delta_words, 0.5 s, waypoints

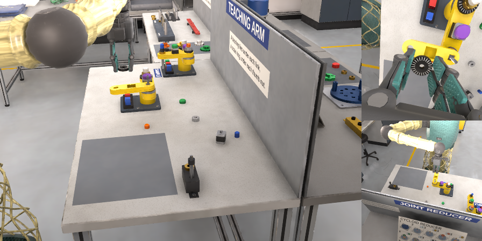R -198 438 1236, -1 100 0, 100 1 7, 36. Base. Camera 652, -1 47 88, 100 2 0

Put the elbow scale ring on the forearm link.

R right 75 down 21 away 18 ccw 4 tipright 1 close 8 B500500500
